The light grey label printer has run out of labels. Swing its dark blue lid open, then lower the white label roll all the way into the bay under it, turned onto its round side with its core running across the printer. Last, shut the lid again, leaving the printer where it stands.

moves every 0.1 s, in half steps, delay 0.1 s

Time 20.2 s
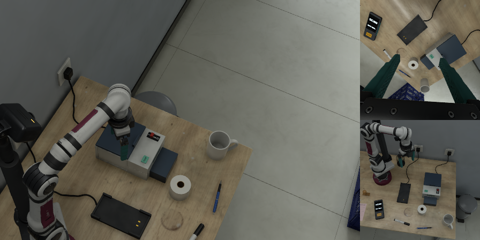C558 R484868454500600500464500593080

hold
R502508506500502500500
R503520515500504500500
R508544531500510500500
R512568547500516500500
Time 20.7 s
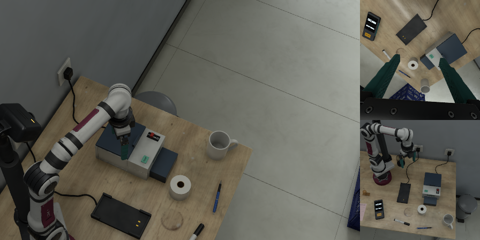C558 R485871456500600500466500594080

R515586559500520500500
R518596567502526499492
R519600572502532499500
R520600573503536498500
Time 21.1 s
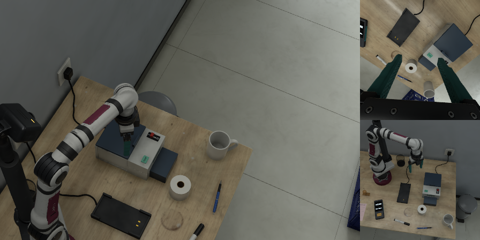C558 R488890469500600498482501598072

R520600573503540498500
R517602573504542499500
R517602573504540499500
R520602573503540498500
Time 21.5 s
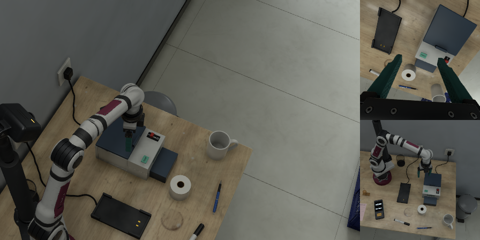C558 R492912485499600498512502599072

R520596571503536498500
R517588566503530498500
R513572552503522498500
R510548534504514499500
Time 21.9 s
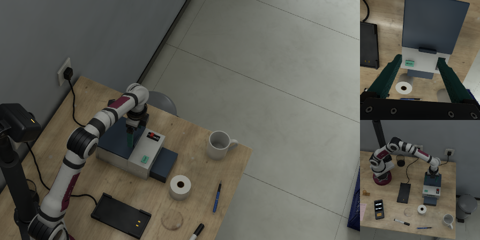C558 R496932499499600498535502594072

R506524520504508499500
hold
hold
R501500502502500499500
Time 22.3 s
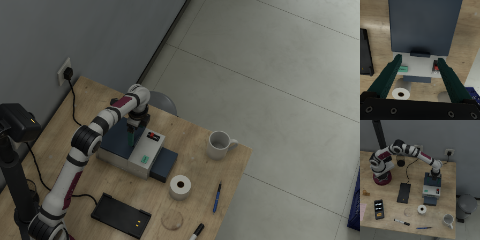C558 R497937502500600500540501592072

hold
R500500500
R502506499
R502516499500500500492
R502528499
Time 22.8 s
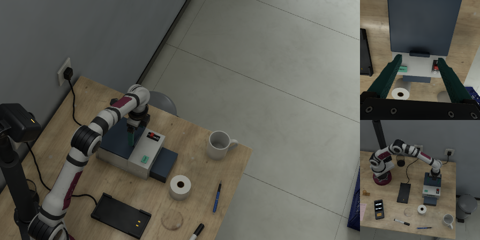C558 R497937502500600500540500592072

R502540499
R500538500
R500528500
R500514500
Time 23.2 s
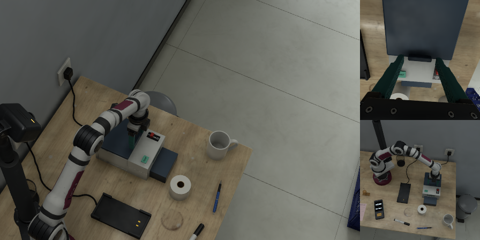C558 R497945502500600500540500592064

R500506500
hold
R500500500500500500482
hold
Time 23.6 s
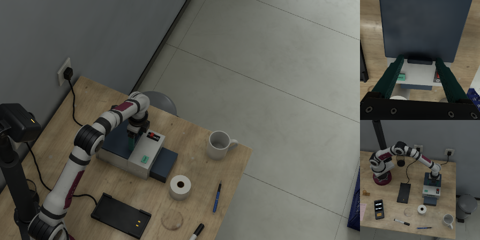C558 R497947502500600500540500592064

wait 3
R500500500500500500495
hold
hold
R498488501499500498500
R495476503498500497500
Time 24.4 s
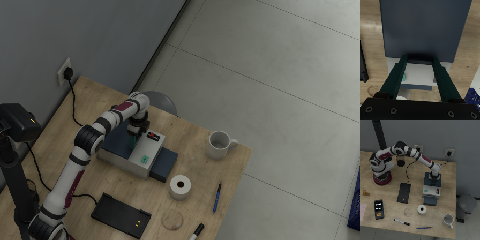C558 R497947502500600500540500592050

R487456506498500494500
R478438510498500494500
R467432515498500494507
R456432520497500492505
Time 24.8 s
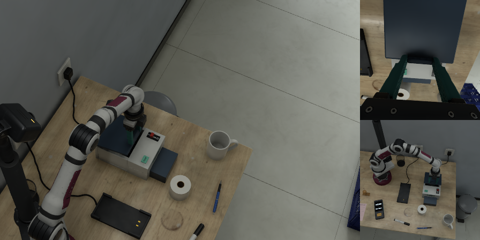C558 R495938503505600498540500592049

R446440524497500492500
R441448527498500494500
R433458530497500495500
R428468533498500494507
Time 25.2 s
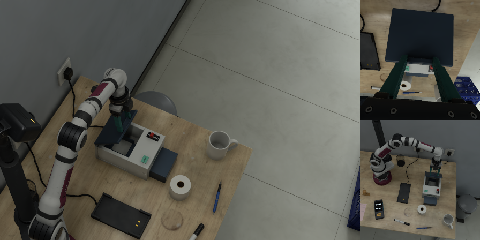C558 R485925507513599494540500592050

R424478534498500494505
R424490534498500494500
R426502532497500495507
R433512530497500495505
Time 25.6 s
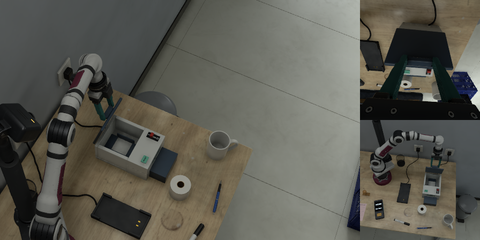C558 R471919513520598492540499592050

R451514523
R468514514500500500520
R486510507
hold
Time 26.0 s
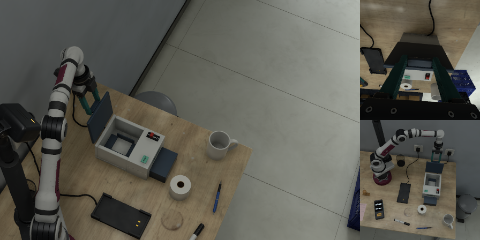C558 R459920519524596489540500592050

hold
R500500500
hold
hold
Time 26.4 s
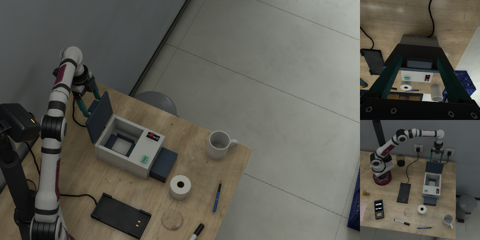C558 R458921519524597490540500592070

hold
R500488500501500502500
R502474496503502505500
R511458488509506511500
R525452476514512517500
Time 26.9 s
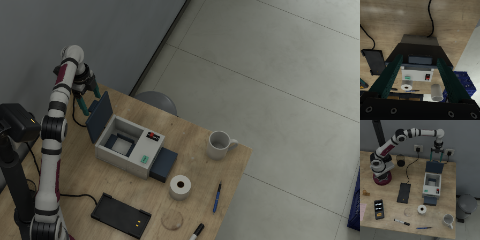C558 R458918519522597491541500591070

R548462464522518526500
R568480450526522533500
R581500442529522536500
R586516438531522537510
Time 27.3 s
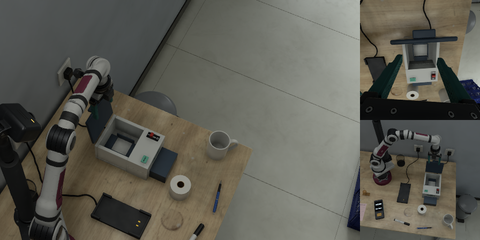C558 R470911510500600508554494584070

R586530438530522535500
R586536441528520532500
R587542440529518529500
R586546441529518529500
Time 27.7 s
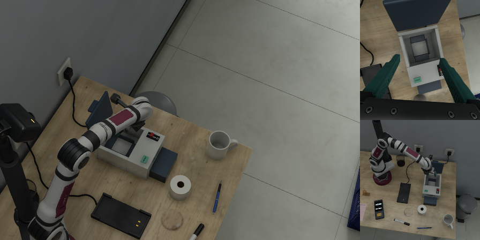C558 R489917497478592532568491573080

R584550442529518529500
R584552442529518526500
R584554442528518525500
R582556443527518523500
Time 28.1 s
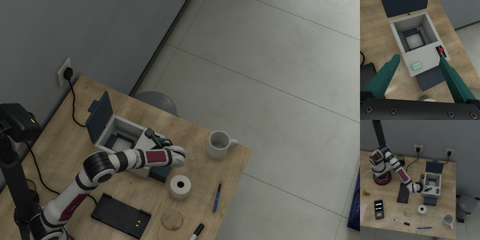C558 R507928484465576556579492561080

R581560442527518523500
R581560442526516521500
R580562440526516521500
R578564441525516520500
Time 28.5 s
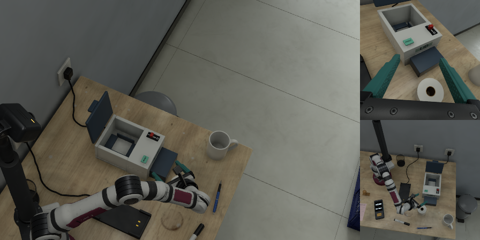C558 R525940471462556574587495549080

R572560445524516518500
R565554453520514516500
R547540466515512512500
R527526480509508506500
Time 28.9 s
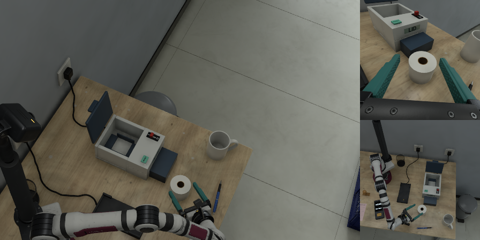C558 R540952459464537586592499539080

R512514492
hold
hold
hold
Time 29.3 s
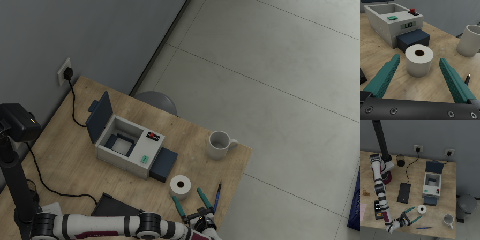C558 R543954457466534588593499536080

R500500500501500502500
R500500500
R498504504
R496510508
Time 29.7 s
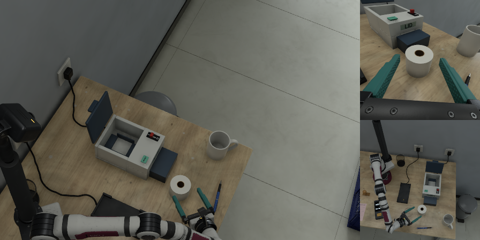C558 R543954457466534588593500536080

R494520516
R490532525
R486538533
R484536537498500501500
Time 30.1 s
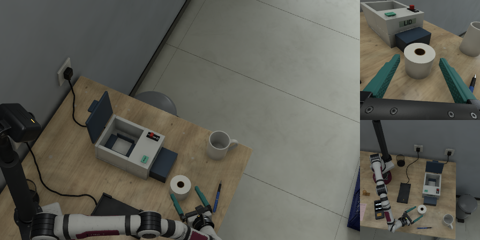C558 R541960461466534588593500537080

R484534537
R485530536
R490524528
R493516519
